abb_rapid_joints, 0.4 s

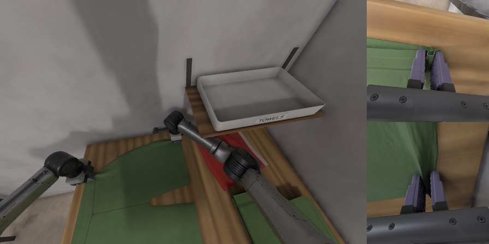R joints 55 7 -57 64 46 -96 -46, 606 -42 15, 0 0 -100, 100 1 0, 12. L joints 45 60 -60 98 68 -83 -56, 485 388 16, 0 0 -100, 100 0 0, 12. Torso joints 283. Base. Camera 234 -14 665, 60 -11 -80, -19 -98 0
T_ROB_R: MoveAbsJ [54.6,6.9,-56.7,63.9,46.3,-95.6,-46.3], vmax, fine, tool0;
T_ROB_R: g_MoveTo 12.4;
T_ROB_L: MoveAbsJ [45.0,59.7,-60.3,98.0,67.8,-82.6,-55.8], vmax, fine, tool0;
T_ROB_L: g_MoveTo 12.4;
Set_torso [282.9];
Set_base [0.0,0.0,0.0];

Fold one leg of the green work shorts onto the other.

T_ROB_R: MoveAbsJ [53.7,7.5,-56.8,65.6,46.1,-95.9,-45.5], vmax, fine, tool0;
T_ROB_R: g_MoveTo 5.8;
T_ROB_L: MoveAbsJ [44.3,60.3,-60.4,99.1,67.4,-82.2,-55.1], vmax, fine, tool0;
T_ROB_L: g_MoveTo 7.8;
